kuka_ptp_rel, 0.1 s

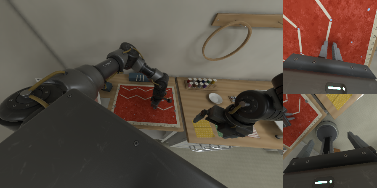R joints 107 24 -93 141 -80 12 -151, 354 -155 1108, 0 0 -100, 0 -100 0, 110. L joints 78 14 -117 92 -59 -11 78, 460 122 826, -3 -2 -100, -100 -3 3, 16. Torso joints 836. Base. Head 32 56. Camera 110 38 1520, 47 30 -83, 53 -85 0

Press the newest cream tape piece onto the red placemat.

R: PTP_REL {A1 0.01, A2 -0.07, A3 0.00, A4 -0.03, A5 0.00, A6 0.01, A7 0.04}
L: PTP_REL {A1 0.17, A2 0.15, A3 0.14, A4 0.37, A5 -0.04, A6 -0.01, A7 0.13}
L: GRIP(16.3)
